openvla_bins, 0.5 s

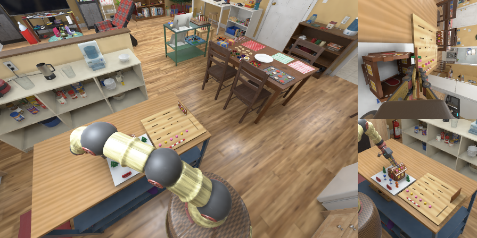R -347 160 944, 69 3 72, 50 -75 -45, 5. Base. Camera 1846, 1 -62 -78

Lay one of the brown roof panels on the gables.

129 128 129 128 128 128 1 128 128 128
